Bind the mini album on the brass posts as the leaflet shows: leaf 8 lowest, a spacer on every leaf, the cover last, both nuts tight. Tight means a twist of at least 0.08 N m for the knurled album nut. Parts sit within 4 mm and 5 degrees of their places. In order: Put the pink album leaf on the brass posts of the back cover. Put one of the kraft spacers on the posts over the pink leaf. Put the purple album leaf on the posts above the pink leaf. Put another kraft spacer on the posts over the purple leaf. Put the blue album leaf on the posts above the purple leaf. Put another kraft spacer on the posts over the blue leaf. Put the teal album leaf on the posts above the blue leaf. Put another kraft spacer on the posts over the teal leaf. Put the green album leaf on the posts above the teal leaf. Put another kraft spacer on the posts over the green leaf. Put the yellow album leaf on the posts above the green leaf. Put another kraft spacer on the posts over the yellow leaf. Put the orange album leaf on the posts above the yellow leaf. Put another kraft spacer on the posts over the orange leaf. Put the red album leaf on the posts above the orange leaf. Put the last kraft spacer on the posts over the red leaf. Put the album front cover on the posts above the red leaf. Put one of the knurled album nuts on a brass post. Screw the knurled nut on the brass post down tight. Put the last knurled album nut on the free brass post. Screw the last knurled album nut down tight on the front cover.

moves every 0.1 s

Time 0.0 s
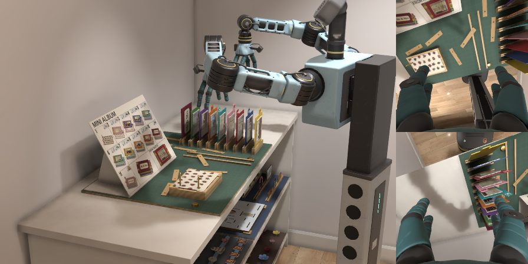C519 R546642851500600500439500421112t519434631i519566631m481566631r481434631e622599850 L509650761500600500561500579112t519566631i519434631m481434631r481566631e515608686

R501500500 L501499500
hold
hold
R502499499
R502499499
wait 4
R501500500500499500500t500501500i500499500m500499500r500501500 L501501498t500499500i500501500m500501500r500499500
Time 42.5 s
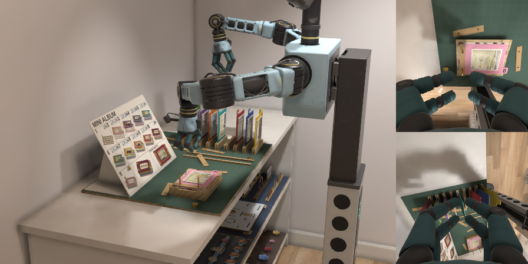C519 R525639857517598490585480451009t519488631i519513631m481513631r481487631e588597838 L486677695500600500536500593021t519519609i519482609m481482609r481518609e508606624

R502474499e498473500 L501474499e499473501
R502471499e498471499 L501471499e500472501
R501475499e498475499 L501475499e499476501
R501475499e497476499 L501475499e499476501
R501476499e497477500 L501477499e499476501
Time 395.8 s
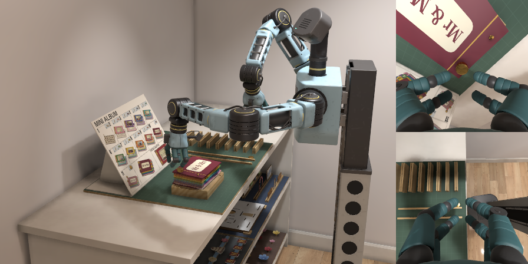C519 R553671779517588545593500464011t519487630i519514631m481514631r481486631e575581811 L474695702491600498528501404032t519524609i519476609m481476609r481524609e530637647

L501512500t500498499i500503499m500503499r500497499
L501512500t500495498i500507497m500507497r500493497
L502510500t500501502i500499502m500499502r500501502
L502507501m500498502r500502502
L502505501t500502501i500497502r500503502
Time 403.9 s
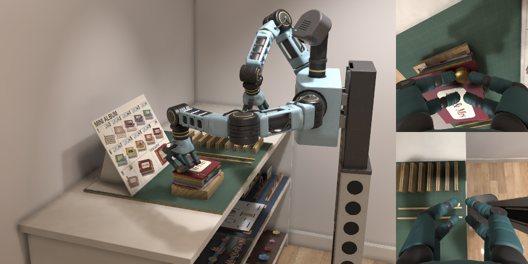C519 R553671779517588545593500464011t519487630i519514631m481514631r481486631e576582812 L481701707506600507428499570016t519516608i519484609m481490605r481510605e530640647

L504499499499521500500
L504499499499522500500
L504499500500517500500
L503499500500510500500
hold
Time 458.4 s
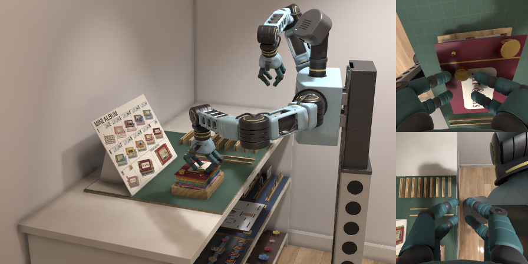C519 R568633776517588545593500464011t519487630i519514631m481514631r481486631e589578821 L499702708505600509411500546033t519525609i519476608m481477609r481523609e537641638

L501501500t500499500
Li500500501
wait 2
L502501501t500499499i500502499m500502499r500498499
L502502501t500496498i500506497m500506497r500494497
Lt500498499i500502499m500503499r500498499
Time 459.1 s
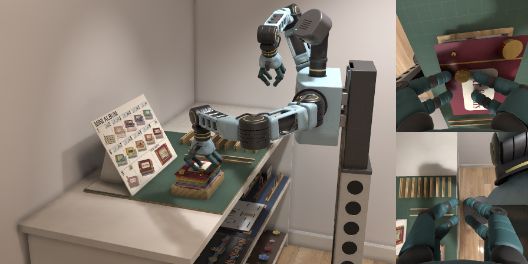C519 R568633776517588545593500464011t519487630i519514631m481514631r481486631e589578821 L499702708505600509411500546029t519523608i519478608m481478608r481522608e537641638

L501501501t500496498i500506497m500506497r500494497
Lt500500502i500499502m500498502r500502502
Lt500501502r500502502
L501500500
hold
hold
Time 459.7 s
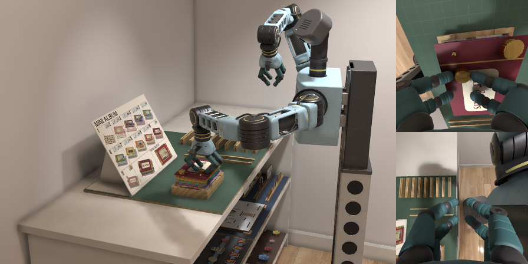C519 R568633776517588545593500464011t519487630i519514631m481514631r481486631e589578821 L499702708504600509411500546025t519521609i519479609m481478609r481521609e537641638

Lt500496501i500504501m500505500r500495500
hold
Lt500495500i500505500m500505500r500495500
Lt500498499i500503498m500503498r500497498
Lt500494495i500511493m500510493r500490493
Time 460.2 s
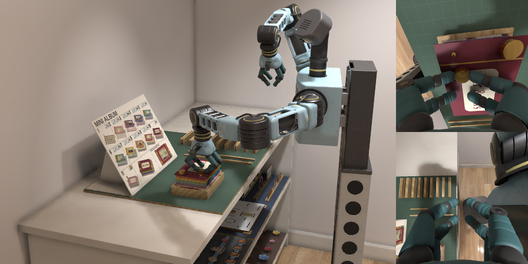C519 R568633776517588545593500464011t519487630i519514631m481514631r481486631e589578821 L499702708504600509411500546018t519517609i519483609m481484608r481516608e537641638

Lt500490491i500516487m500516487r500485487
Lt500490493m500513490r500487490
Lt500491495i500514491m500506497r500494497
Lt500493498i500510495m500499504r500501504
Lt500494498
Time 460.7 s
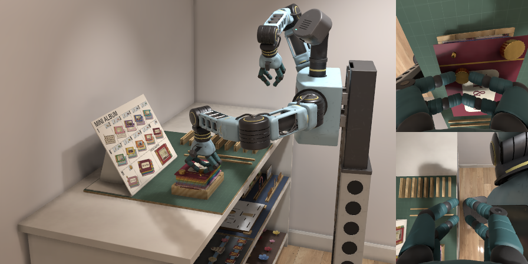C519 R568633776517588545593500464011t519487630i519514631m481514631r481486631e589578821 L499703708504600509411500546015t519516608i519484608m481493603r481507603e537641638

Lt500495498i500508497m500497503r500503503
Lt500497498i500506497m500496502r500504502
Lt500497499i500505498m500496502r500504502
hold
Li500506497m500499500
Lt500495498i500507496m500501499r500499499
L501500501r500498499
L501497501
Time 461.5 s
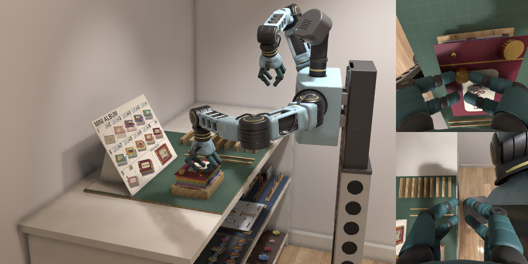C519 R568633776517588545593500464011t519487630i519514631m481514631r481486631e589578821 L499703708504600509411500546016t519516609i519484608m481490606r481510606e537641638

L501494501
L501490500
L501489498t500497498i500505497m500498501r500502501
L501492494
L501495489
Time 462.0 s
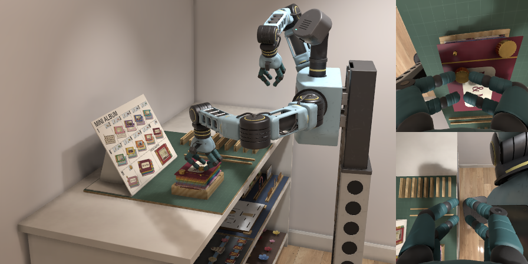C519 R568633776517588545593500464011t519487630i519514631m481514631r481486631e589578821 L499699707504600509411500546016t519516609i519484609m481489606r481510606e538640637

L500498486t500496498i500506497m500500501
L500499484t500495497i500507496m500501499r500499499
L500500485m500502499
L500500487
L500499492
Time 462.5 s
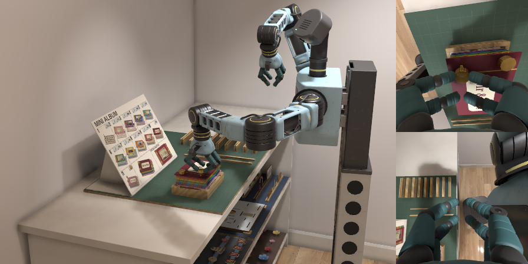C519 R568633776517588545593500464011t519487630i519514631m481514631r481486631e589578821 L499699700505599509411500546016t519516609i519484609m481490606r481510605e541640634

hold
hold
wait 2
L501500501t500496498m500499501r500500501
L501501501i500506497
L501502501
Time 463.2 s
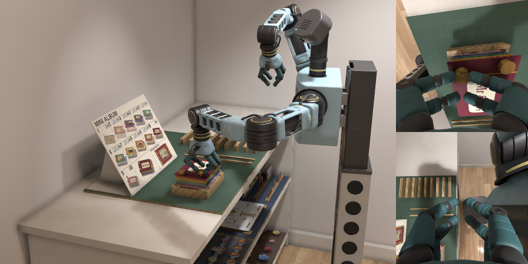C519 R568633776517588545593500464011t519487630i519514631m481514631r481486631e589578821 L499699699505599509411500546016t519516609i519484609m481490606r481510606e542640633

L501503501
L501503501
L501503501
L501503501t500497498r500501500
hold
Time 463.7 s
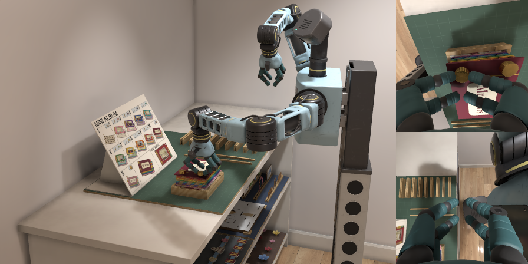C519 R568633776517588545593500464011t519487630i519514631m481514631r481486631e589578821 L498701700505600509411500546016t519516609i519484609m481489606r481510606e542641634

L502502501
hold
L502501501t500496498m500500499r500499499
Li500507496
Lt500495498m500501499
hold
Lr500499500
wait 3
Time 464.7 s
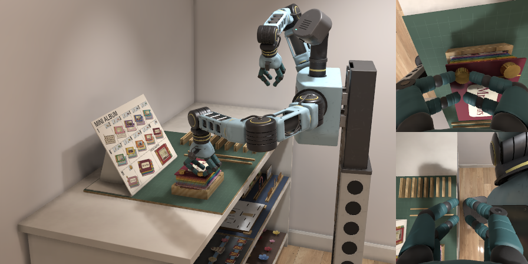C519 R568633776517588545593500464011t519487630i519514631m481514631r481486631e589578821 L498702699505599509411500546016t519516609i519484608m481490605r481510605e542641634

L503499500500507500500t500496498i500506497m500499501r500501501
L504499499500516500500
L505500498500527500500i500505497
L506500497500534500500r500501500
L506500496500537500500m500499500
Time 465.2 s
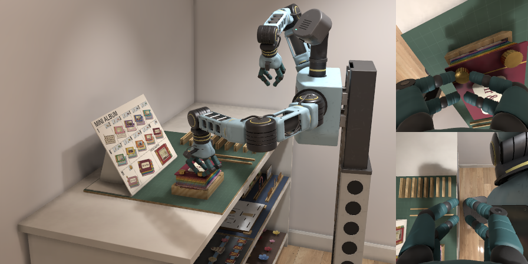C519 R568633776517588545593500464011t519487630i519514631m481514631r481486631e589578821 L500702699507599507430500571016t519516609i519484608m481489606r481511606e542641634

L506500495500537500500
L505500495500537501500e500496499
L505500494500537501500i500506497m500501500e500496500
L504499493500538500500r500499500
L503499493500538500500t500495497m500501499
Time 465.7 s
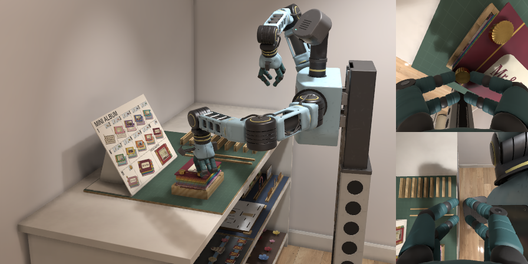C519 R568633776517588545593500464011t519487630i519514631m481514631r481486631e589578821 L501702696510599502478500598016t519517609i519485608m481490606r481511606e542640634

L502499493500537500500
L502500493500537501500
L501500493500537501500
L500500493500538500500
L499499493500538500500
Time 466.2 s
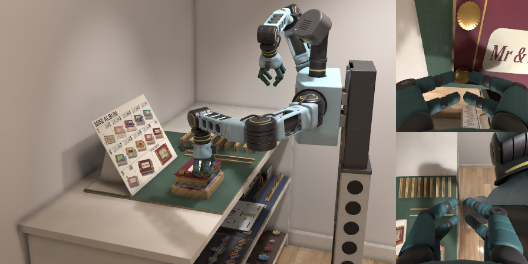C519 R568633776517588545593500464011t519487630i519514631m481514631r481486631e589578821 L501702693510599497534499594016t519517609i519485608m481490605r481510606e542641634

L499499493499539500500
L498499493500539501500
L497499494500539501500t500496498i500505498m500499501r500501500
L496499494500540501500
L496499495500540500500e499496500
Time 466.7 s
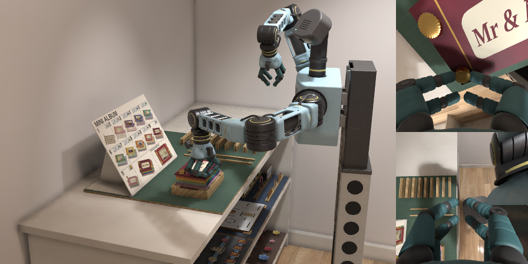C519 R568633776517588545593500464011t519487630i519514631m481514631r481486631e589578821 L499702691506600492580500560016t519517609i519484609m481489606r481511606e541641634

L495499495500540500500
L495499496500539500500
L494499497500539501500
L494499498500540501500
L494499499500540501500
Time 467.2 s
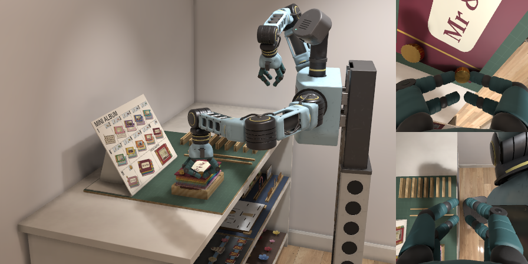C519 R568633776517588545593500464011t519487630i519514631m481514631r481486631e589577821 L496702690501599490600500505016t519516609i519484609m481489606r481511606e541640634

L494499499500540500500
L494499500500539500500
L494499501500540500500
L495499502501538501500
L496499502501535500500i500505497
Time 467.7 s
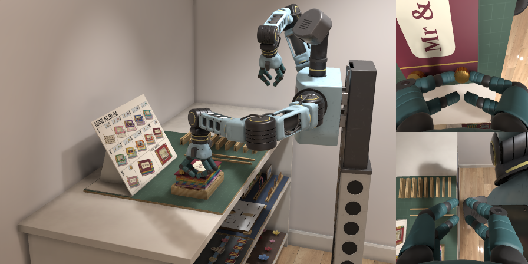C519 R568633776517588545593500464011t519487630i519514631m481514631r481486631e589578821 L493702690495600491586500450016t519516609i519484609m481489606r481511606e541640634

L497500502500527500500
L499500501500516500500
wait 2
Lr500501500
hold
Lt500498499i500504498
Lt500499499i500502499
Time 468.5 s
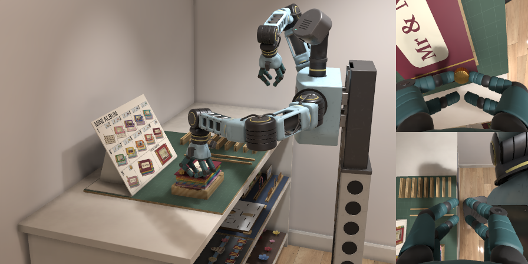C519 R568633776517588545593500464011t519487630i519514631m481514631r481486631e589578821 L493702691494600493575500434017t519516609i519483609m481489606r481512606e541640634

Lt500501500i500499500m500499500
Lt500503500i500497500m500497500r500502500
L500499500t500505500i500495500m500495500r500505500
Lt500506500i500495500m500492502r500508502
Lt500503500i500497500m500492502r500507502
Li500499500m500494502r500505502
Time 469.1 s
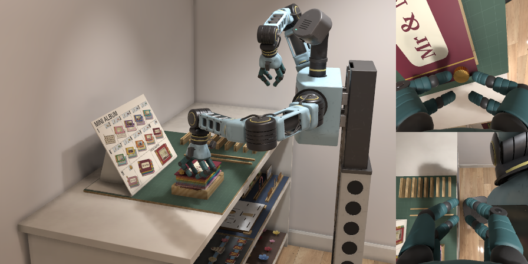C519 R568633776517588545593500464011t519487630i519514631m481514631r481486631e589578821 L493702691494600493575500434028t519522609i519477609m481481608r481519608e541640634

L501499501500499501500r500503501
L503499499500487501500i500501500m500498501r500502501
L505499497500472500500e499497500
L508499497500454500500
L510499497500440500500
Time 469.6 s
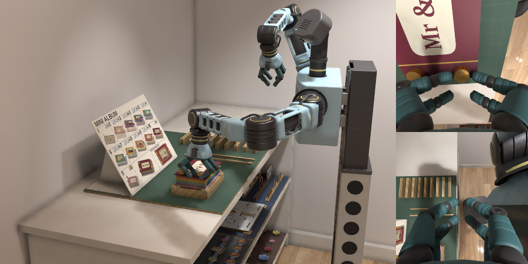C519 R568633776517588545593500464011t519487630i519514631m481514631r481486631e589578821 L494702690496600491594500465027t519522609i519478609m481479609r481521609e542640634

L512499499500432500500
L513499501500429500500
L513498504500428500500
L512499506500427499500e498498501
L510499508500427500500
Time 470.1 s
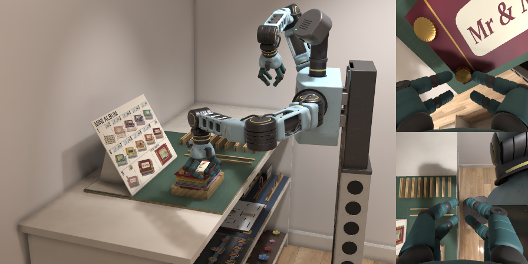C519 R568633776517588545593500464011t519487630i519514631m481514631r481486631e589578821 L499702691506600493577500564027t519522609i519478609m481478609r481521609e542641634

L508499510500427500500
L506499511500428500500
L504499512500428500500
L502499512500428499500
L499499513500427500500
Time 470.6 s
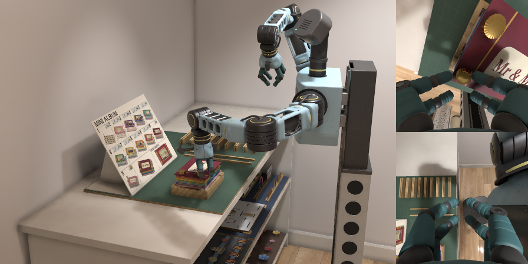C519 R568633776517588545593500464011t519487630i519514631m481514631r481486631e589578821 L501702695510600502480500598027t519522609i519478609m481478609r481521609e542641634

L496499512500427500500e500498499
L494499510500427500500
L493499508500427500500
L491499506500427500500
L490499504500428500500
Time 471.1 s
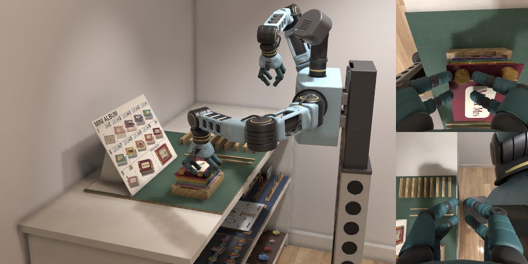C519 R568633776517588545593500464011t519487630i519514631m481514631r481486631e589578821 L497702699503600509404500528027t519522609i519478609m481478609r481521609e542641633

L490499502500428500500
L490499500500428500500
L490499497500427500500e500497499
L491499494500427500500
L492499492500427500500
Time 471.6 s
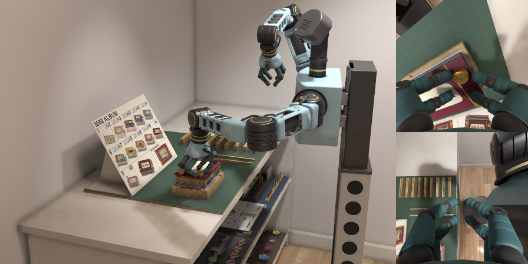C519 R568633776517588545593500464011t519487630i519514631m481514631r481486631e589578821 L492701698493600507429500429027t519522609i519478609m481478609r481521609e542641633

L495499491500428500500
L497500490500429500500t500495500i500505500m500504500r500496500
L499500491500436500500m500505500r500495500
L500499492499447501500t500495500i500503499
L501499495499465500500t500496500i500499499m500504500r500496500
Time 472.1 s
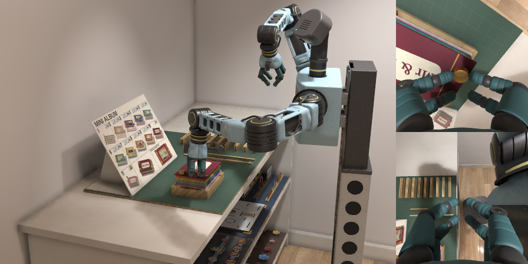C519 R568633776517588545593500464011t519487630i519514631m481514631r481486631e589578821 L491702694490600499515500401020t519517609i519481610m481483609r481517609e542641633

Lt500498499i500505497m500503498r500497498
L501500499500494500500t500495496i500512493m500508494r500492494
Lt500492493i500516489m500512491r500488491
Lt500494495i500514491m500509494r500491494
Lt500493496i500514492m500505498r500495498
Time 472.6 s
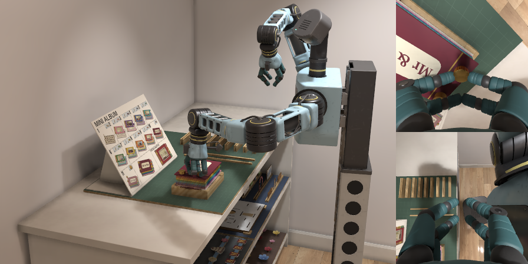C519 R568633776517588545593500464011t519487630i519514631m481514631r481486631e589578821 L491702693491600497525500403015t519515607i519483608m481493602r481506602e542641634

Lt500494497i500512494m500500502r500500502
Lt500495498i500510495m500498503r500502503
L502499501500505500500t500496499i500508496m500497503r500503503
L502499503500514500500t500497499i500507497m500496503r500504503e499495500
L501499505500524500500t500498499i500506497m500496502r500504502
L501499506500532500500t500498499i500505498m500496502r500504502
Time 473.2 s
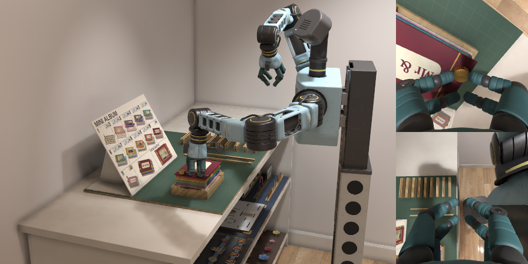C519 R567633776517588545593500464011t519487630i519514631m481514631r481486631e589578821 L491702694490600499508500400016t519515608i519483610m481489606r481511606e542640634

L502499507500536500500
L502499507500538500500i500506497m500499501
L503500507500539500500i500507496m500501499r500499499
L504500507500540500500t500497498
L505500506501540501500
